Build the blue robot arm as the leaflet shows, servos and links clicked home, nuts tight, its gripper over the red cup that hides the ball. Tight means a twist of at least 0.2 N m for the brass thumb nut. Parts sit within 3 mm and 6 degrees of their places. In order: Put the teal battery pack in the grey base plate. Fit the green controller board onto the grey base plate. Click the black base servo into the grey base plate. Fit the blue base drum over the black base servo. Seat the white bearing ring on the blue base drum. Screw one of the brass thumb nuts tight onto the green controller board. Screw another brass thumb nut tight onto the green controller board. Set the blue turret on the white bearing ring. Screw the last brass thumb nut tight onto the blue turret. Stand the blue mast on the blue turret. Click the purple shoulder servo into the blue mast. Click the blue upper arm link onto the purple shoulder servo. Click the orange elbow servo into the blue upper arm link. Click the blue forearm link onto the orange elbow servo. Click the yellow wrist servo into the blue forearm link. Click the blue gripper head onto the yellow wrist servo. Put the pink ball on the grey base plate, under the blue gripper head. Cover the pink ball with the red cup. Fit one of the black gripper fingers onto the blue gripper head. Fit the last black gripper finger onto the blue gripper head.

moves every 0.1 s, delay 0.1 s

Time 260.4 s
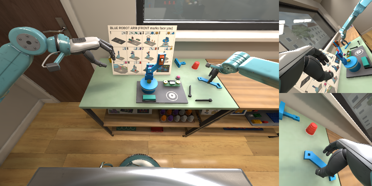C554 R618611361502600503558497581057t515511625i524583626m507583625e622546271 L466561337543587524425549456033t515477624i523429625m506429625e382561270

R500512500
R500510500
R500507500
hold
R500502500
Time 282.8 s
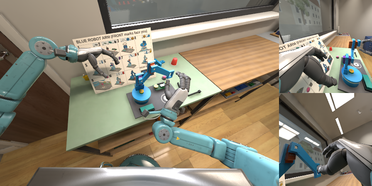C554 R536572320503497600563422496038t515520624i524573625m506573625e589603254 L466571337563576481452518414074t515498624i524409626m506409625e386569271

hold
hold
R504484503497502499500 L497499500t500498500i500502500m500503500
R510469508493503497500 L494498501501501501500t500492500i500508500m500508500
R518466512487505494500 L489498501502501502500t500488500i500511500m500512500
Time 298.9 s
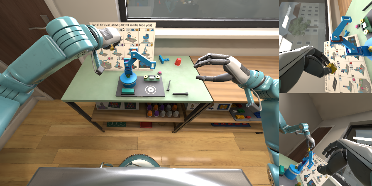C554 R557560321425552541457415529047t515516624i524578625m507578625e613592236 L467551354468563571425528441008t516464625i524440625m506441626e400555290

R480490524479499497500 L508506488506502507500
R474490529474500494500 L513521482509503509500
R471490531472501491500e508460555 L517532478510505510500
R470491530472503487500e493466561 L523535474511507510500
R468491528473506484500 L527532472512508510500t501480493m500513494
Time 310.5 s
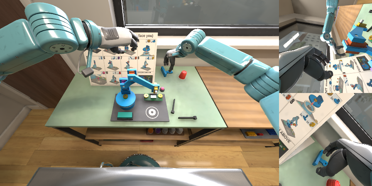C554 R546595371500600498484502599051t515514624i524580625m506580625e598552292 L488549339512571569408534481027t515474624i524433625m507432625e392542286

hold
hold
hold
R505508504502499500500 L489492500493500495500
R510516510503498500500 L477484501485500490500
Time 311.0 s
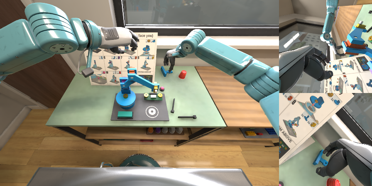C554 R546595371500600499484501599051t515514624i524580625m506580625e598553292 L487549338513572568408534481027t515474624i524433625m507432625e390541285

R510519515503499500500 L468479502480500486500
R508518519503499500500 L465478502477500484500
R505517522 L464481502475499483500
R502514523 L467484502476499483500
R500511519501500500500 L475488501482500487500
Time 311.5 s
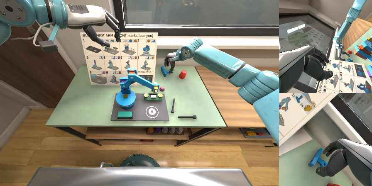C554 R550604380499600503482497598051t515514624i524580625m506580625e592556294 L471539338534586537420547464027t515474624i524433625m507432625e381539275

R500508513 L485492501489500492500
R501504507 L494497500495500496500
L498499500498500499500
hold
hold
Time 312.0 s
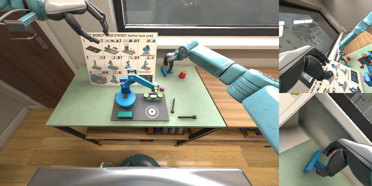C554 R550607385500600503482497598051t515514624i524580625m506580625e589557295 L465536338544587525425550457027t515474624i524433625m507432625e380540273

hold
hold
hold
R500500499 L501501499
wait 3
R500506500t500505500i500496500m500495500
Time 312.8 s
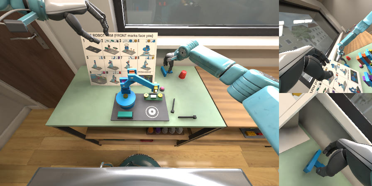C554 R550607385500600504482496598051t515514624i524580625m506580625e589557295 L466536338543587525425550457027t515474624i524433625m507432625e380540273

R501512499500500501500
R501516499t500505500i500496500
R500516500t500504500i500496500m500496500
R499514500t500504500i500496500m500496500
R500510500i500496500m500496500
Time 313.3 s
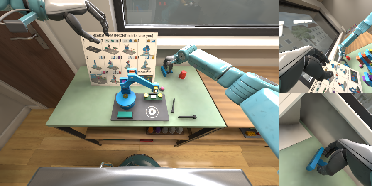C554 R550614385499600503482496598039t515520624i524574625m506574625e588560295 L466536338543587525425550457027t515474624i524433625m507432625e380540273

R501505500t500504500i500496500m500496500
Rm500496500
Rt500504500i500497500m500496500
Rt500504500i500497500m500496500
Rt500505500i500497500m500496500
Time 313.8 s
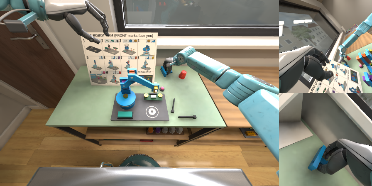C554 R550615385499600503482496598030t515523624i524569625m506567625e588561295 L466536338543587525425550457027t515474624i524433625m507432625e380540274

Rt500505500i500497500m500496500
Rt500505500i500497501m500496501
Rt500505500i500497501m500496501
Rt500505500i500495500m500495500
Rt500506500i500494500
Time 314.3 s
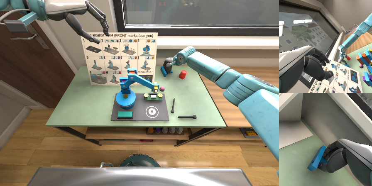C554 R550615385499600503482496598019t516528625i524564626m506562626e588561295 L466536338543587525425550457027t515474624i524433625m507432625e380540274

R500501500t500501499i500494499m500499499 Lt500503500i500496500m500497500
R500499498i500496500 L501502501500499500500t500509500i500491500m500491500
R500494495t500510498i499497499m500495498 L502503501499498501500t500514500i500486500m500486500
R501488492t501518496i499495498m500492497 L503505500497495502500t500517500i500484500m500484500
R499483489501500500500t502523493i498492496m499490496e515492496 L504506499496493502500t500515500i500485500m500485500
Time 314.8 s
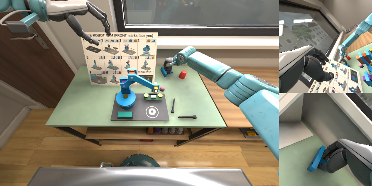C554 R550614383499600503482496598016t515529625i524560626m507560625e590560293 L466537338542587525425549455049t515485624i524421625m507420625e380539274

R497483486502499499500t502521493i499491496 L505507499496491502500t500510500m500491500
R494484484503497497500 L506508499496490503500
R490487482506495495500m500489496 L506507499496490503500
R485490482508493493500i498490497 L505506500496491503500
R482494482510492492500 L505505500497493502500
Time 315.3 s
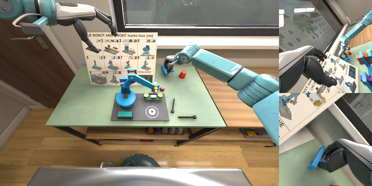C554 R547606375504599511476490597014t516531625i524560625m507560626e598558290 L469541337534591524432541439074t515498624i524409625m507409625e381537275

R482495484510492492500 L504505500498494502500
R489498490506495495500 L503503500499496501500
R495499497502498498500
R499500500
hold
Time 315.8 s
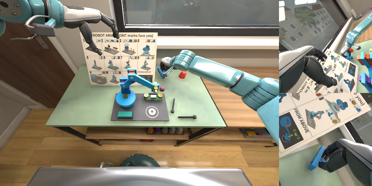C554 R542604371512597523466482592014t516531625i524560625m507560626e599559289 L470543337530592524436538433074t515498624i524409625m507409625e382536276

B499499500
B494493500
B487483500
B478471499
B471462499
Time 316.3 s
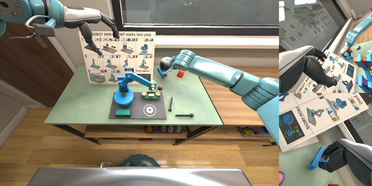C554 R542604370512597523466482592014t516531625i524560625m507560626e600559289 L470543337531592524436538433074t515498624i524409625m507409625e383536276

B467456499
B466455499
B467458500
B472464500
L498500500 B479473500
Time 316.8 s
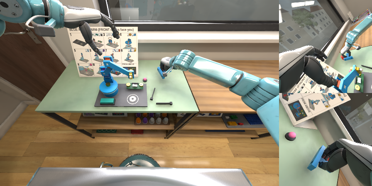C554 R541604371512597523466482592014t516531625i524560625m507560626e599559289 L470543338530592524436538433074t515498624i524409625m507409625e382536277

B488484499
hold
hold
hold
hold
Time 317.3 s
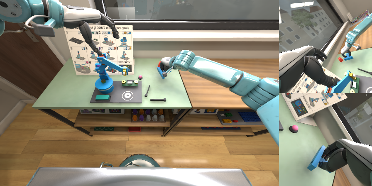C554 R542604370512597523466482592014t516531625i524560625m507560626e600559289 L470543337530592524436538433074t515498624i524409625m507409625e382536276

hold
hold
hold
R490497491506496495500 L502502500499497501500
R480495482511492490500 L503504500498495502500
R473494476514490487500 L504505500497493502500
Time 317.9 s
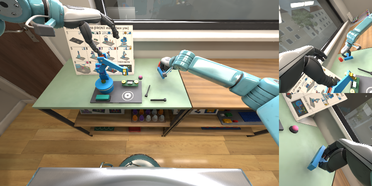C554 R539603368515595529462479590014t516531625i524560625m507560626e600560288 L470543337529593524438537431074t515498624i524409625m507409625e383536277

R470494473515489486500 L505506500497492502500
R465494466516486483500 L506507500496491502500
R460493460518484480500t502519494m499489495e485506506 L507509501495489503500
R456492456518482479500e480505509 L509511501494487504500
R455492454517481480500e477505510 L509512500493485505500
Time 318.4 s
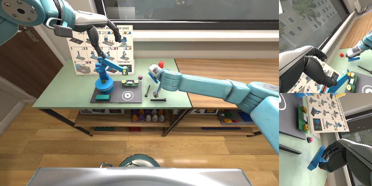C554 R521599352530574561433471569014t516531625i524560625m507560626e593564291 L473547338521596521449529419074t515498624i524409625m507409625e388534283

R457493455517480481500e476504510 L510512500492485504500
R459492458518480482500e475502509 L510512500492485504500
R461492462519480483500e476501509 L510512500493484504500
R463491465520480484500e476499508 L510512500493484505500
R465489468521480485500e477497508 L510512500493484505500
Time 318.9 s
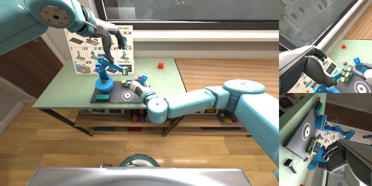C554 R499593331521538590407481530014t516531625i524560625m507560626e580565295 L478554337509599511473513405074t515498624i524409625m507409625e400530291

R466487472522481486500e477493508 L510510500494484504500
R470487479521484488500e479491508 L509511499495486504500
R475486488518488491500 L508511499496488504500
R485489502511493494500 L505515499497492503500
R494493514504497497500 L503517500499496501500
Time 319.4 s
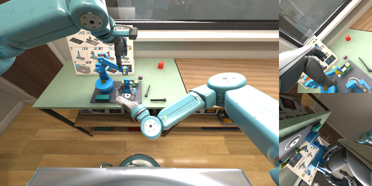C554 R482585320498500600400497498014t516531625i524560625m507560626e571561299 L482560337500600502498502400074t515498624i524409625m507409625e411529297

R498497517501499499500 L500517501
R500499514 L500513500
R500500508 L500507500
hold
R500500500 L500501500
